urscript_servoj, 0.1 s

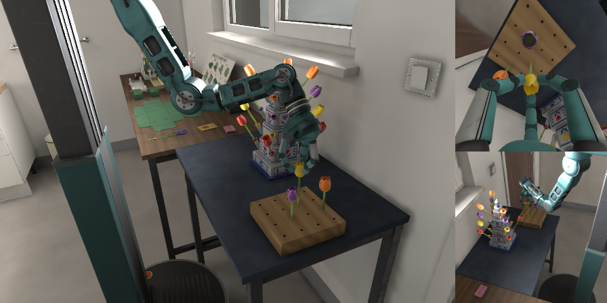R joints 23 18 88 -30 -79 -132, 471 -225 177, 0 0 -100, -30 95 0, 25, tips 0 -20 152, 18 10 153, -19 11 153. Torso joints 845. Base. Camera 138 -882 608, 18 87 -46, 97 -23 -7
servoj([0.4030, 0.3186, 1.5430, -0.5188, -1.3854, -2.3077])
rq_move(211)
set_thumb([0.000, -0.020, 0.152])
set_index([0.018, 0.010, 0.153])
set_middle([-0.019, 0.011, 0.153])
set_torso([0.845])
set_base([0.000, 0.000, 0.0000])

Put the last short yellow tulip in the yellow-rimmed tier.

servoj([0.3952, 0.3188, 1.7137, -0.4831, -1.5438, -2.3772])
rq_move(236)
set_thumb([0.000, -0.018, 0.152])
set_index([0.014, 0.009, 0.151])
set_middle([-0.017, 0.010, 0.152])
